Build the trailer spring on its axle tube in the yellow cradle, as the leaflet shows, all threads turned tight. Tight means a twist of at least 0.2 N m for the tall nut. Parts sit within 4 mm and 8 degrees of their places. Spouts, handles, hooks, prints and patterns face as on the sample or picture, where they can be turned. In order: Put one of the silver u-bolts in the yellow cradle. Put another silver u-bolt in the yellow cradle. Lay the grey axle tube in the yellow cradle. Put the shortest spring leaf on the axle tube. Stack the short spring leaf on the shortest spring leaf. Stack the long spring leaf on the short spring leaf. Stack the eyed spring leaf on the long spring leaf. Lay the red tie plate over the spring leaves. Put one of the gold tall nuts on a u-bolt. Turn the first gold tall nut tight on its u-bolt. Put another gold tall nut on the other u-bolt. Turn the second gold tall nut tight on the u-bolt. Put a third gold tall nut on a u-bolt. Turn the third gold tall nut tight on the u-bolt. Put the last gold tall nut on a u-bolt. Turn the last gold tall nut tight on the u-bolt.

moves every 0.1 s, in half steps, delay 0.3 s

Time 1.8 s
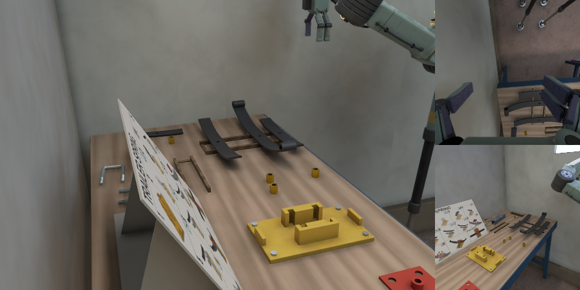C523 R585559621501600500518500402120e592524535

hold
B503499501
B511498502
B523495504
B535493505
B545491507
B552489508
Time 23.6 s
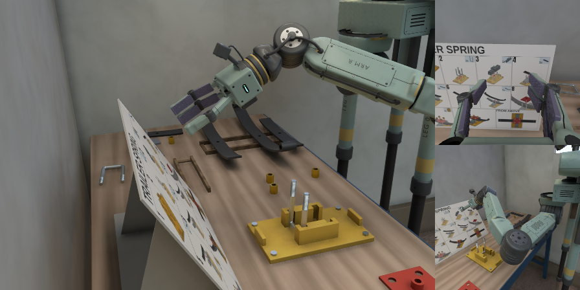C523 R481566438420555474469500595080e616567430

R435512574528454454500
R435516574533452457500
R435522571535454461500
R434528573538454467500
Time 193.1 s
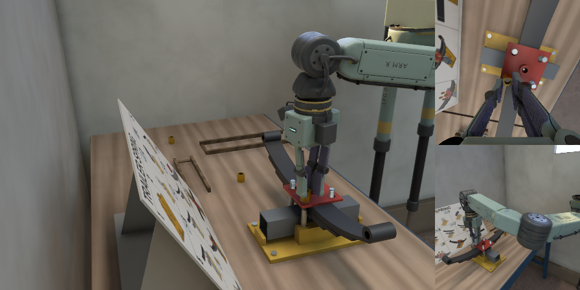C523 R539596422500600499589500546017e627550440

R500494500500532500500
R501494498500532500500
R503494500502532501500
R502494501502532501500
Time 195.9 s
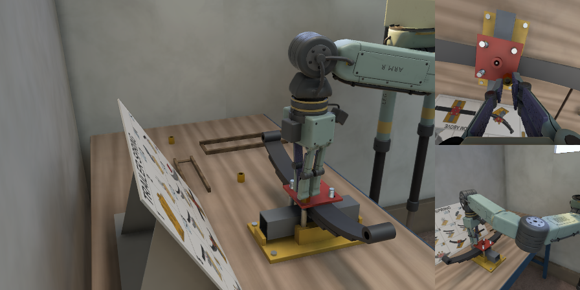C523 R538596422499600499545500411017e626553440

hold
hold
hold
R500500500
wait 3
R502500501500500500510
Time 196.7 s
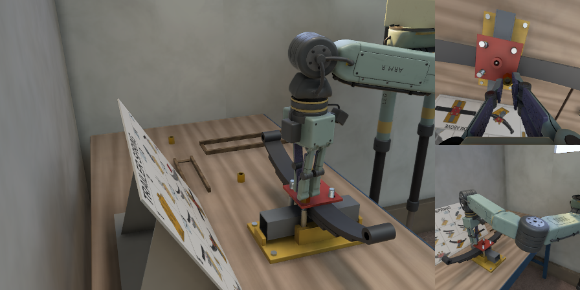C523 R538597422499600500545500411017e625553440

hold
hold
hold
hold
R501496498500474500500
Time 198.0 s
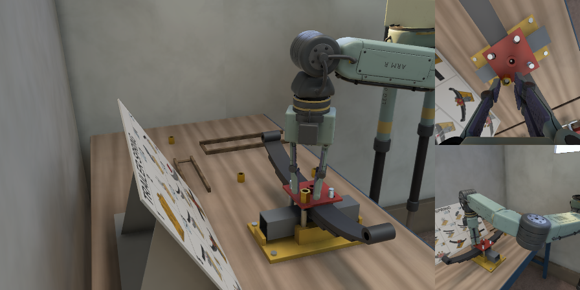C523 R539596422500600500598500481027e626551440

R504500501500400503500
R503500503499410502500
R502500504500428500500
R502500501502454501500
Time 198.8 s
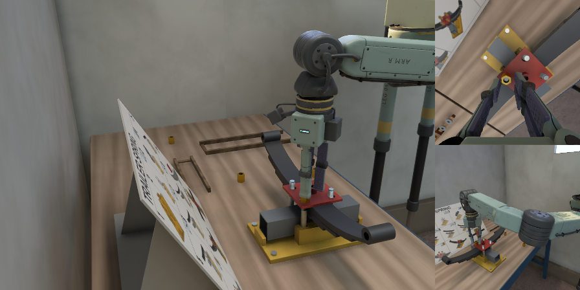C523 R540596422500600500552501586027e628547441

R497500500500502500500
R493500499500504500500
R493500499500504500500
R497502500500504500500
hold
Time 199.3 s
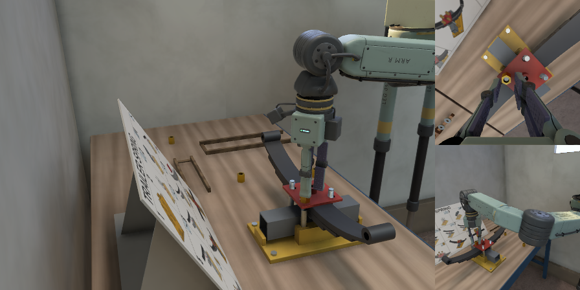C523 R540596422500600499552501586027e628546441

R500500500500500500482
hold
hold
hold
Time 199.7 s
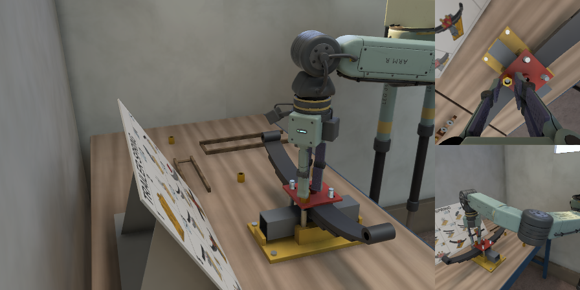C523 R539596422500600500554500584027e627547441

hold
hold
hold
hold
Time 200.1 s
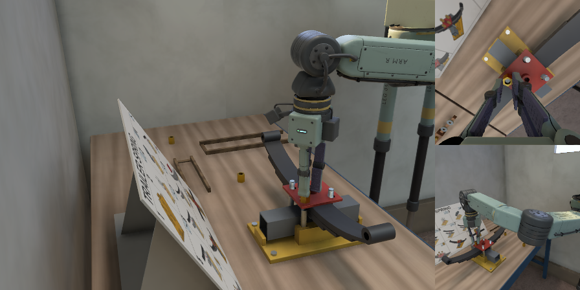C523 R539596422500600500554500584017e627547441

hold
hold
R500500500500512500500
R500500500500526500500
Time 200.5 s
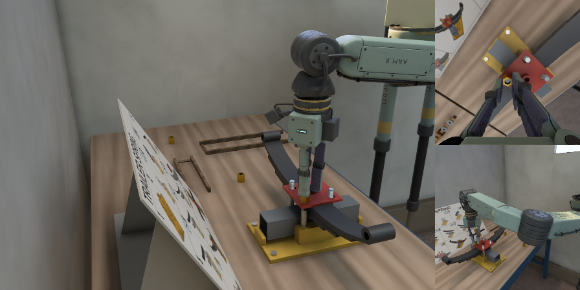C523 R539596422500600500554500584017e627547441

R500500500500532500500
R500500500500532500500
R500500500500534500500
R501500498498534499500
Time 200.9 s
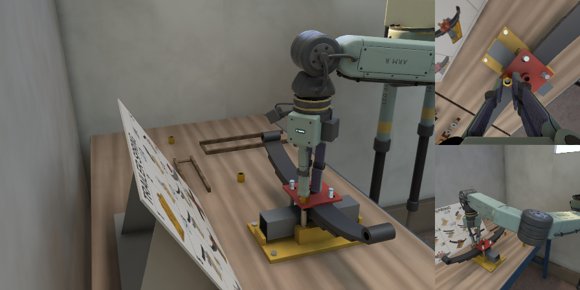C523 R539596422500600500561500579016e627547441

R501500498500526497500
R501500498501516498500
R498506499501512498500
R498504499500508500500
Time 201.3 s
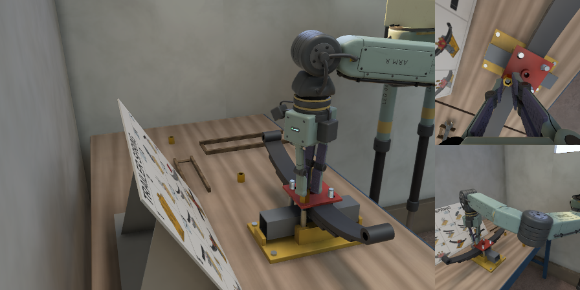C523 R539596422499600499577501563016e627548440

hold
R500504500500500500500
R500500500
hold
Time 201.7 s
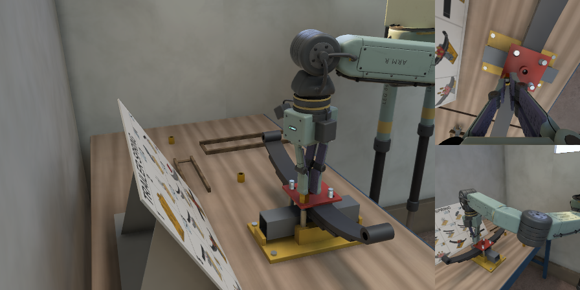C523 R539595422500600500583500555008e627548440

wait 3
R500498500500506500500
R498496499500512500500
R498496499500512500500
R500498500500510500500
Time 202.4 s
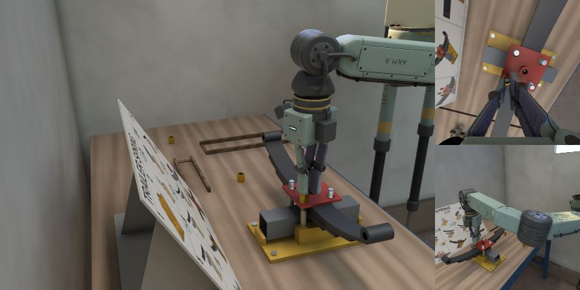C523 R539595422500600500584500555008e627548440

R500500500
hold
hold
hold
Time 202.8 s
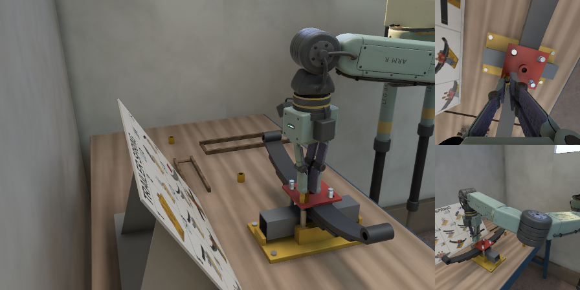C523 R539595422500600500588500548008e626548440

R500498500500500500522
R500496500
hold
hold
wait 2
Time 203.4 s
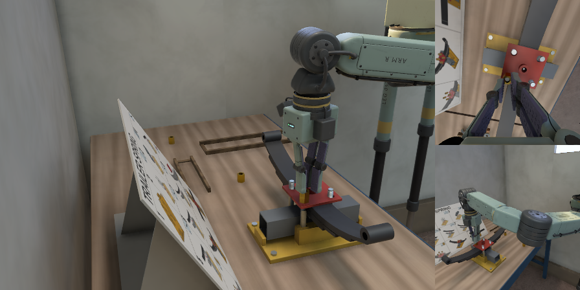C523 R539594422500600500588500547016e626548440

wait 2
R500502500
R500504500e500508500
Re499512502
Re497514503
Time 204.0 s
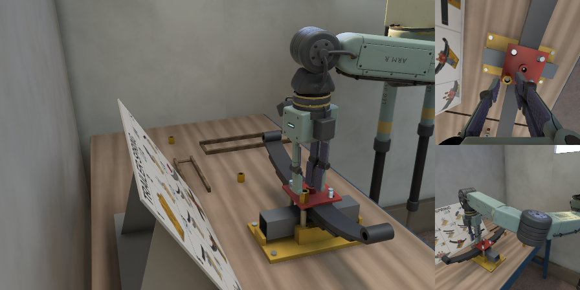C523 R539594422500600500588500547030e626548440

Re496516505
Re496516505
Re496514505
R500500500
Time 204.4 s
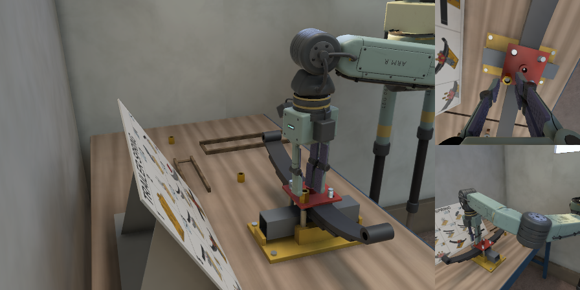C523 R539595422500600500588500547030e626550441

hold
hold
hold
hold
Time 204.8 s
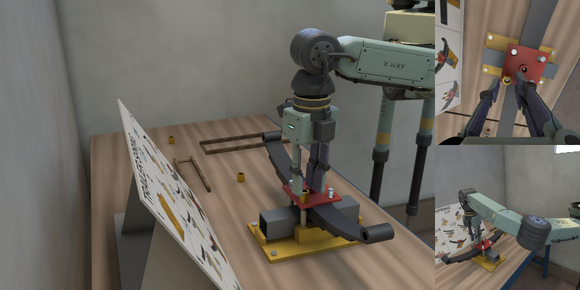C523 R539595422500600500588500547030e625553442

hold
R500500500500494500500
R500502500500488500500
R500502500500478500500
R502502501500470500500
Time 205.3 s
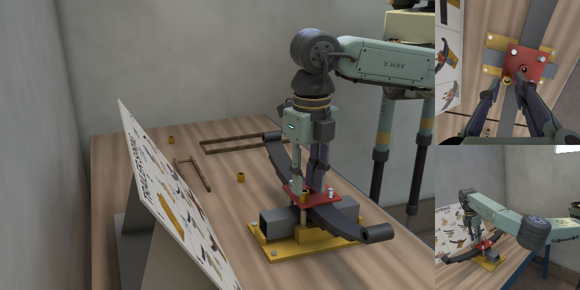C523 R539595422500600500588500548030e625553442

R503502500500466500500
R501502498500466500500
R501504498502468501500
R500506500502474501500
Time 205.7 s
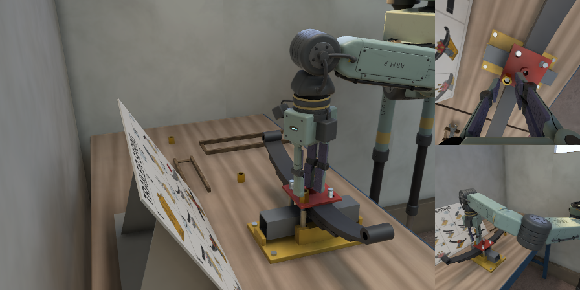C523 R539595422500600500578500563030e626552442

R502508501500486500500
R500508500
R500506500
hold
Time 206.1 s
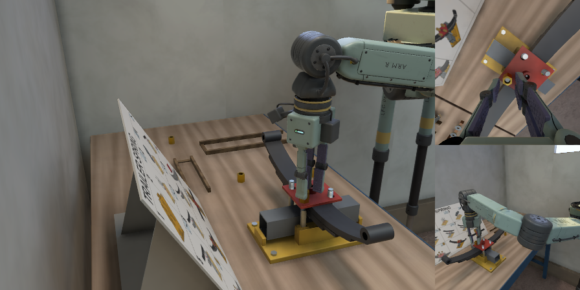C523 R539596422500600500562500578030e626552442

hold
R500500500500500500480
hold
hold
hold
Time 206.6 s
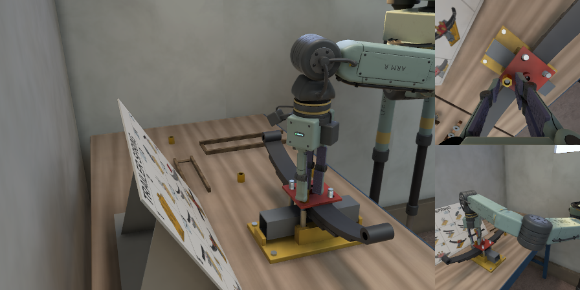C523 R539597422500600500562500578030e626552442

hold
hold
hold
hold
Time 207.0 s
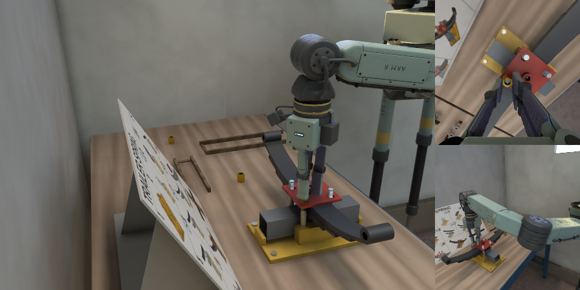C523 R539597422500600500562500578017e626552442

hold
hold
R500498500500512500500
R500498500500524500500
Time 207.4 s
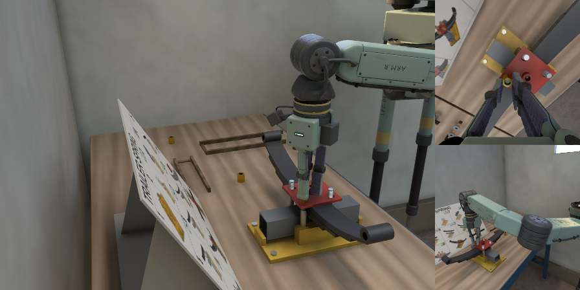C523 R539597422500600500562500578017e626552442

R500500500500530500500
R500500500500532500500
R500500500500528500500
R499500502500520500500
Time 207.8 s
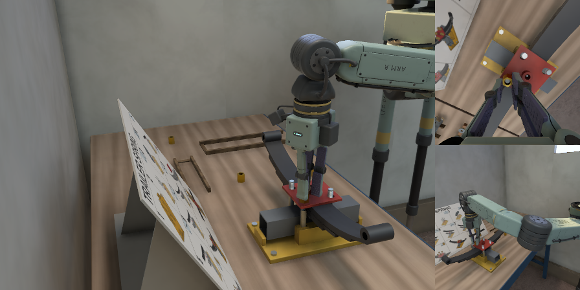C523 R539597422500600500570500572017e626552442

R500500500500498500500
hold
hold
hold
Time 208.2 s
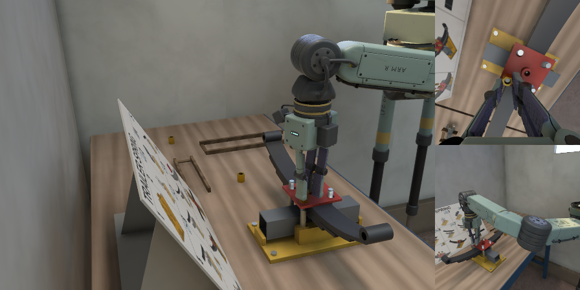C523 R539597421500600500578500562018e626553441

hold
R500500500500508500500
R500500500500514500500
R500500500500516500500
R500500500500514500500
hold
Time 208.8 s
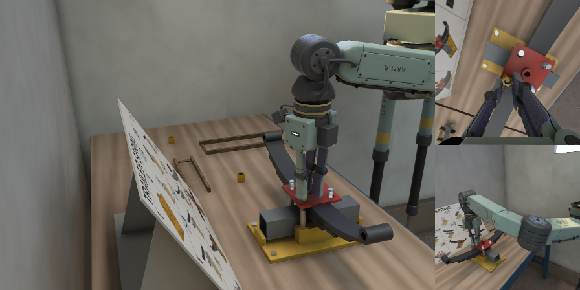C523 R539597421500600500577500563017e626553441

hold
hold
hold
R499498502
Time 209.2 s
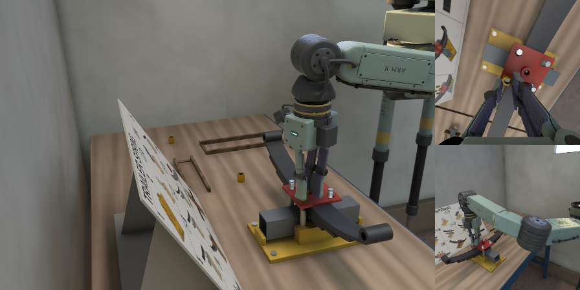C523 R539597421500600500581500559018e626553441

R499496502
hold
hold
R500500500500500500500
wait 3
R500500500500502500512
hold
hold
